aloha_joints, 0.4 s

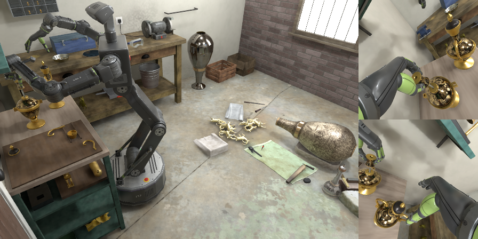R joints 104 56 -75 111 74 -83 49, 509 -222 1215, 13 2 -99, 99 11 13, 96, tips 15 -12 123, 21 106 124, 4 106 125, -13 107 122, -28 104 102. L joints 79 23 -59 77 80 -67 -10, 599 18 1111, 9 -13 -99, -53 83 -16, 22, tips 15 -27 125, 23 -64 125, 6 -65 126, -10 -43 55, -22 -42 51. Torso joints 471. Base. Camera -20 1547 1785, -19 -79 -58, -97 24 0
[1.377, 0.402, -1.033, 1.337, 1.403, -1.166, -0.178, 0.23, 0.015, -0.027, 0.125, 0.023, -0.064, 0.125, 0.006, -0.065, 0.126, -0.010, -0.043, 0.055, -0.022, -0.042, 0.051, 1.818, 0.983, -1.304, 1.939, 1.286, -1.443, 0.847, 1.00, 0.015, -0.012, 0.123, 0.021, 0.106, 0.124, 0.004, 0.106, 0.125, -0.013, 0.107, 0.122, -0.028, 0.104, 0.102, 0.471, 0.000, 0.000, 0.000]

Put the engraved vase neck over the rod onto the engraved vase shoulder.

[1.356, 0.404, -1.037, 1.342, 1.393, -1.150, -0.184, 0.08, 0.017, -0.043, 0.120, 0.022, -0.056, 0.123, 0.006, -0.058, 0.123, -0.010, -0.044, 0.055, -0.022, -0.042, 0.050, 1.818, 0.983, -1.304, 1.940, 1.287, -1.443, 0.847, 1.00, 0.015, -0.012, 0.123, 0.021, 0.106, 0.124, 0.004, 0.106, 0.125, -0.013, 0.107, 0.122, -0.028, 0.104, 0.102, 0.471, 0.000, 0.000, 0.000]
